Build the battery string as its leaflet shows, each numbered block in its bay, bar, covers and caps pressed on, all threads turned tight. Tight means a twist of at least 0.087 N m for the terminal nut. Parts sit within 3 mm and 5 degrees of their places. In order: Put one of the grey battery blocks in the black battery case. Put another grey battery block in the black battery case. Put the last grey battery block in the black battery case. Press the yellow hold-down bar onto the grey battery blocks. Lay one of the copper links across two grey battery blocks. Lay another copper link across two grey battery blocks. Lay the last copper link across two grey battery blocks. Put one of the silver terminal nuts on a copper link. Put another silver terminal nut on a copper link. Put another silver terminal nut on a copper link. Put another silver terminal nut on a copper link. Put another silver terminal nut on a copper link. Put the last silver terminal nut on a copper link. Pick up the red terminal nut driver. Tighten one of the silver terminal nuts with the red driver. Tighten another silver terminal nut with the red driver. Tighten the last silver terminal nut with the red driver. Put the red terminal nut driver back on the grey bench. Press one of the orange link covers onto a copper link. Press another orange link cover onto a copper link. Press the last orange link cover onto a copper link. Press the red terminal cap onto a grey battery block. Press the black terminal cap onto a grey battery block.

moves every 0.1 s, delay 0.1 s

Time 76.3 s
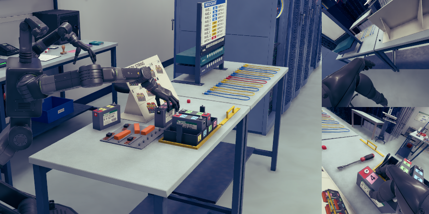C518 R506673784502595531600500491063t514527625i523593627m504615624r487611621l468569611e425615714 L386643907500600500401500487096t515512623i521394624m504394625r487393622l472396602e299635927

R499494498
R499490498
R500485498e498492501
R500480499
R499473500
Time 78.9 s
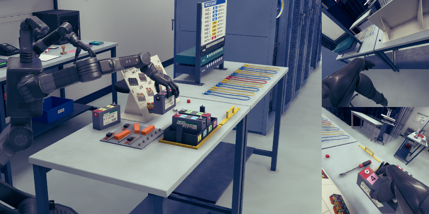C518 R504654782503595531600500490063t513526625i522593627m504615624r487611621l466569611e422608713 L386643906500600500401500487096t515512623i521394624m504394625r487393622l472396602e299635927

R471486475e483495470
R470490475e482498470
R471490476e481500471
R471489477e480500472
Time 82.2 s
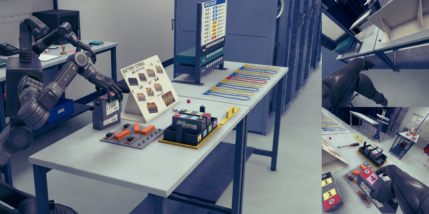C518 R440644730503595530600499490063t512526625i522593627m504615624r487611621l466569611e376641662 L386643906500600500401500487096t515512623i521394624m504394625r487393622l472396602e299635927

B492492501
B487487502
B482483503
B476479504
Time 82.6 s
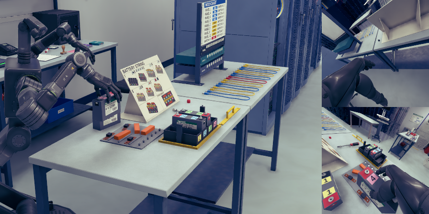C518 R438644727503595530600500491063t512526625i522593627m504615624r487611621l466569611e374641659 L384643903500600500401500487096t515512623i521394624m504394625r487393622l472396602e297635923

B472474505
B467469506
B464466507
B461464507
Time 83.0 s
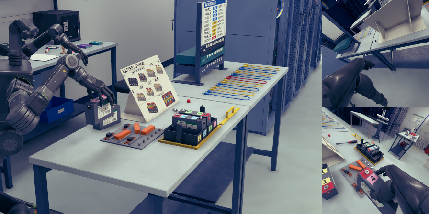C518 R431644715503595530600499492063t512526625i522593627m504615624r487611621l466569611e368641646 L374643890500600500401500486096t515512623i521394624m504394625r487393622l472396602e287635909

B457460507
B453457508
B452455509
B450453509
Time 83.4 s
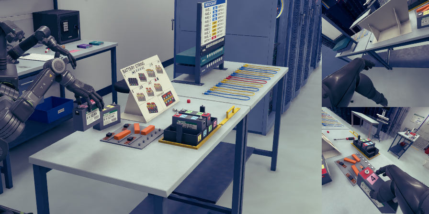C518 R420644696502595530600500494063t512526625i522593627m504615624r487611621l466569611e359641625 L360643870500600500401500483096t515512623i521394624m504394625r487393622l472396602e272635887

B447450509
L499499500 B446449509
B447450509
B446449510
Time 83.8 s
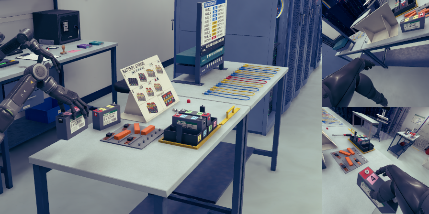C518 R408644671502595530600499497063t512526625i522593627m504615624r487611621l466569611e348641600 L343643844500600500402500481096t515512623i521394624m504394625r487393622l472396602e254635859

B445449510
B447451510
B447451509
B450453509
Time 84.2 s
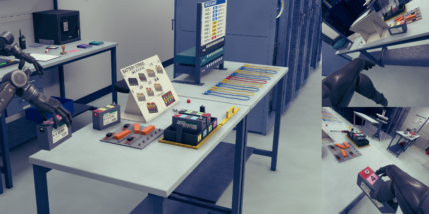C518 R396644647501595530600499500063t512526625i522593627m504615624r487611621l466569611e338641574 L326643817500600500402500478096t515512623i521394624m504394625r487393622l472396602e237635830

B451454508
B455457508
B457460508
B461464507
